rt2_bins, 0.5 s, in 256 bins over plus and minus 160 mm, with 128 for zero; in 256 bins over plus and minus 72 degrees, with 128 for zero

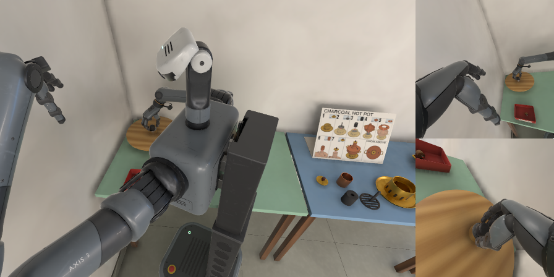R 518 -379 851, -1 -2 -100, 63 78 -2, 39, tips 17 19 124, 26 75 125, 6 74 125, -13 40 67. L 362 150 1380, 0 -33 -94, -77 61 -21, 96, tips 17 13 122, 29 -106 123, 6 -107 125, -18 -107 121. Base. Camera -133 415 1678, 25 -69 -68, -92 -38 5

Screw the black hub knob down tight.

0 129 128 129 129 128 133 161 128 131 128 127 124 128 128 126 128 128 128 128 128 128 128 128 128 128 0 128 128 128 128 128 128 128 128 128 128 128 128 128 128 128
